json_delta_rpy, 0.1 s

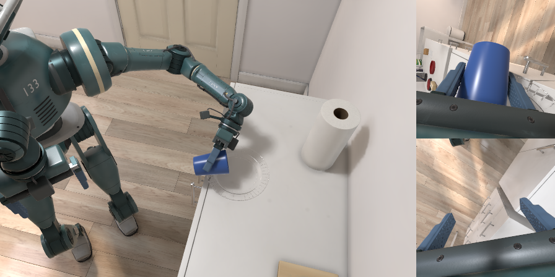R 416 18 1191, 0 0 -100, 0 100 0, 110. L 385 404 923, 36 -76 -55, -45 37 -81, 66. Camera 813 113 1818, -47 32 -82, 52 85 3

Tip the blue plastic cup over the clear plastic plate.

{"left": {"position": {"x": 0.6, "y": 2.1, "z": -0.1}, "rotation": {"roll": -2.8, "pitch": 1.4, "yaw": 0.1}, "grip": 0.58}}
